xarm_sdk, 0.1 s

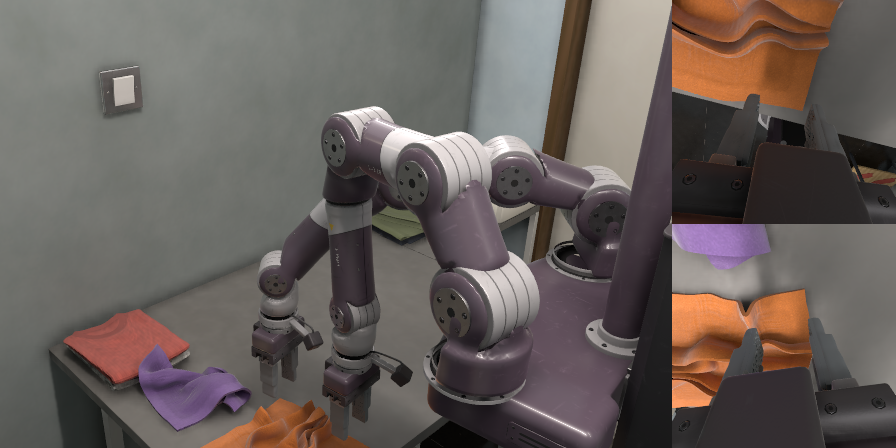R 465 127 853, 0 0 -100, 10 -100 0, 46. L 301 128 853, 0 0 -100, 1 -100 0, 46. Base. Camera -254 881 1667, 56 -71 -43, -78 -63 2
right.set_servo_cartesian([465.3, 126.6, 853.1, 179.9, 0.3, 5.7])
right.set_gripper_position(416)
left.set_servo_cartesian([301.0, 127.9, 852.6, 179.7, -0.1, 0.5])
left.set_gripper_position(416)
base.move(0.0, 0.0, 0.0)

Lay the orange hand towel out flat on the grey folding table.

right.set_servo_cartesian([465.0, 131.7, 825.1, 180.0, 0.2, 5.7])
left.set_servo_cartesian([299.4, 132.0, 824.7, 179.8, -0.4, 0.6])
base.move(0.0, 0.1, 0.0)
